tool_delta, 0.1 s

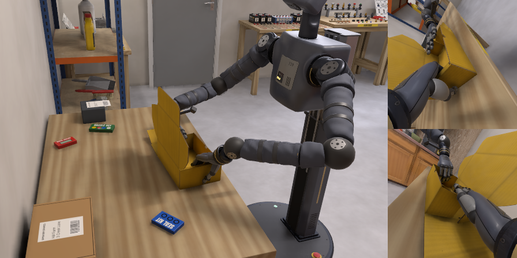R -38 762 1335, 15 87 -48, 1 -48 -87, 27, tips 50 105 74, 26 141 100, 5 154 102, -18 145 97, -40 124 84. L 63 752 1103, -30 95 -7, 44 7 -89, 5, tips 14 -38 123, 21 -58 124, 4 -60 124, -13 -61 121, -28 -62 109. Base. Camera 778, 2 45 90, 100 -4 0

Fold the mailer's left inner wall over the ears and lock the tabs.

R500493508502503502501t501500500i501502497m500500500r500499500l499496505 L496501503505480498495t500493498i499505498m500503499r500502499l500501500 B500500500
